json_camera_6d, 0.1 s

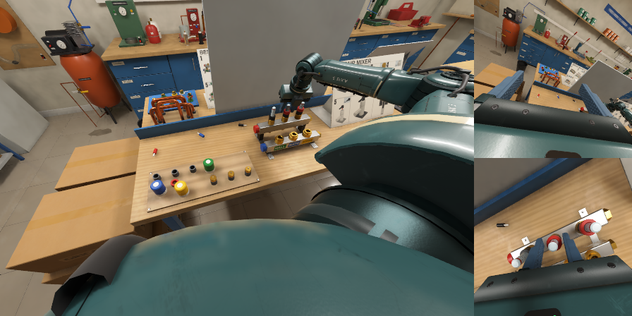R 217 -210 685, -3 34 94, 100 -5 5, 38. L -375 -85 84, -16 -58 80, 94 -33 -5, 110. Base. Head -35 50. Camera 518, 0 -65 -76
{"right": {"position": [0.217, -0.210, 0.685], "rotation": [-0.062, -0.939, 0.339, 0.998, -0.048, 0.048], "gripper": 0.038}, "left": {"position": [-0.375, -0.085, 0.084], "rotation": [-0.296, -0.744, -0.599, 0.941, -0.335, -0.049], "gripper": 0.110}, "base": [0.000, 0.000, 0.000], "head": [-0.614, 0.864]}

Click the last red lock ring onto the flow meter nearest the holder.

{"right": {"position": [0.217, -0.214, 0.680], "rotation": [-0.062, -0.938, 0.340, 0.998, -0.048, 0.048], "gripper": 0.038}, "left": {"position": [-0.375, -0.084, 0.084], "rotation": [-0.296, -0.744, -0.599, 0.941, -0.335, -0.049], "gripper": 0.110}, "base": [0.000, 0.000, 0.000], "head": [-0.611, 0.863]}
